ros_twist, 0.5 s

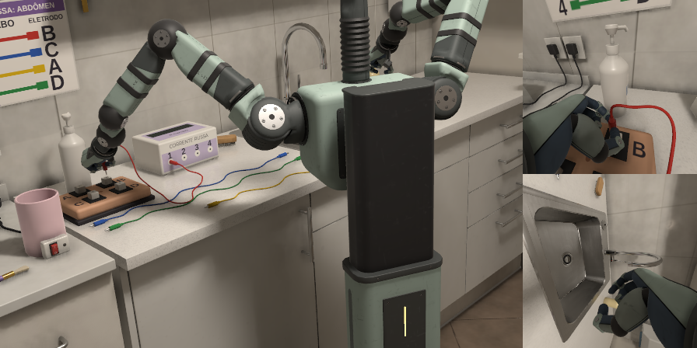R 527 -303 224, 32 -49 -81, 85 53 1, 12, tips 14 22 91, 15 57 91, 5 36 62, -9 33 55. L 448 572 92, 59 -33 -74, -43 -90 5, 3, tips 14 -26 90, 16 -45 92, 5 -38 53, -8 -37 47. Base. Camera -1279 609 614, 91 -25 -33, -29 -95 -8

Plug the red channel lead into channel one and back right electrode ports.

right_twist: {linear: {x: 0.000, y: 0.000, z: 0.000}, angular: {x: 0.00, y: 0.00, z: 0.00}}
right_gripper: {position: 0.013}
right_thumb: {thumb_x: 0.000, thumb_y: 0.000, thumb_z: 0.000}
right_index: {index_x: 0.000, index_y: 0.000, index_z: 0.000}
right_middle: {middle_x: 0.000, middle_y: 0.000, middle_z: 0.000}
right_ring: {ring_x: 0.000, ring_y: 0.000, ring_z: 0.000}
left_twist: {linear: {x: 0.005, y: -0.006, z: -0.010}, angular: {x: 0.10, y: -0.03, z: 0.00}}
left_gripper: {position: 0.000}
left_thumb: {thumb_x: 0.000, thumb_y: 0.000, thumb_z: 0.000}
left_index: {index_x: 0.000, index_y: 0.000, index_z: 0.000}
left_middle: {middle_x: 0.000, middle_y: 0.000, middle_z: 0.000}
left_ring: {ring_x: 0.000, ring_y: 0.000, ring_z: 0.000}
cmd_vel: {linear: {x: 0.000, y: 0.000}, angular: {z: 0.000}}
